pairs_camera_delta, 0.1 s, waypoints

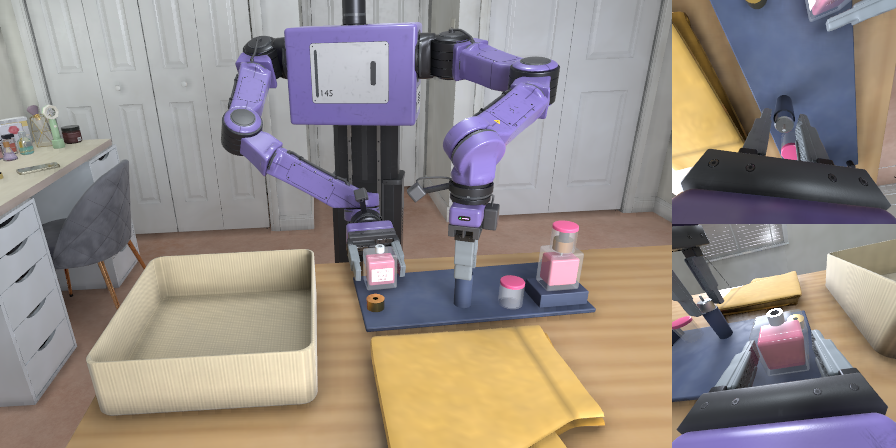R 83 87 947, 12 60 -79, -99 8 -9, 74. L 222 72 852, 4 92 39, 39 -38 84, 36. Camera 491, -4 -92 -39

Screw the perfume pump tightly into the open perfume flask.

R: position x=+1 y=+0 z=+0 grip=-40 | L: position x=+1 y=+0 z=-1 grip=-36
